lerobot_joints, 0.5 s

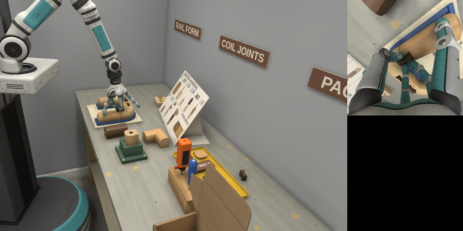R joints -18 35 122 -7 16 -88, 495 137 867, 12 0 -99, -38 92 -4, 21, tips 0 -19 146, 92 -30 144, 11 15 146, -9 15 145, -100 -33 140. Torso joints 744. Base. Camera 706 -1211 1520, 6 89 -45, 100 -3 7
{"j1.pos": -18.4, "j2.pos": 35.3, "j3.pos": 122.2, "j4.pos": -6.9, "j5.pos": 16.2, "j6.pos": -87.6, "grip.pos": 13, "thumb_x.pos": 0.0, "thumb_y.pos": -19.0, "thumb_z.pos": 145.9, "index_x.pos": 92.3, "index_y.pos": -29.9, "index_z.pos": 144.0, "middle_x.pos": 10.7, "middle_y.pos": 14.9, "middle_z.pos": 145.5, "ring_x.pos": -9.4, "ring_y.pos": 14.8, "ring_z.pos": 145.4, "little_x.pos": -100.1, "little_y.pos": -32.7, "little_z.pos": 139.8, "t1.pos": 743.5, "forward.pos": 0.0, "left.pos": 0.0, "turn_left.pos": 0.0}

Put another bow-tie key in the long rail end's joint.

{"j1.pos": -19.7, "j2.pos": 33.5, "j3.pos": 122.8, "j4.pos": -6.9, "j5.pos": 17.4, "j6.pos": -86.3, "grip.pos": 16, "thumb_x.pos": 0.0, "thumb_y.pos": -21.4, "thumb_z.pos": 146.1, "index_x.pos": 112.5, "index_y.pos": -36.5, "index_z.pos": 129.8, "middle_x.pos": 12.7, "middle_y.pos": 16.9, "middle_z.pos": 146.6, "ring_x.pos": -12.0, "ring_y.pos": 17.2, "ring_z.pos": 146.0, "little_x.pos": -111.9, "little_y.pos": -36.9, "little_z.pos": 130.0, "t1.pos": 743.4, "forward.pos": 0.0, "left.pos": -0.2, "turn_left.pos": 0.0}
